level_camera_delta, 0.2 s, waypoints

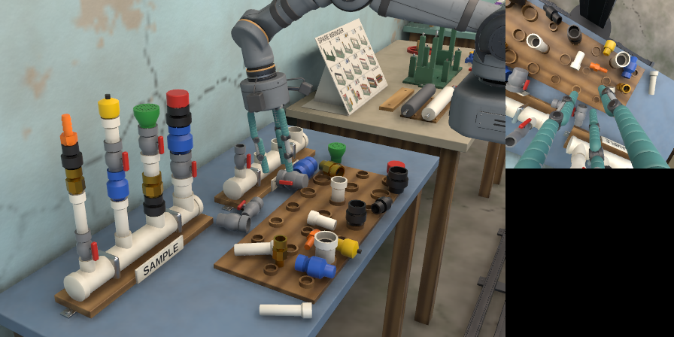R 60 550 1181, 20 98 -9, 62 -19 -76, 49. Base. Camera 1504, 0 43 90, 100 0 0

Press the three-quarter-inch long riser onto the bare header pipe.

R505511475498481501500 B500500500
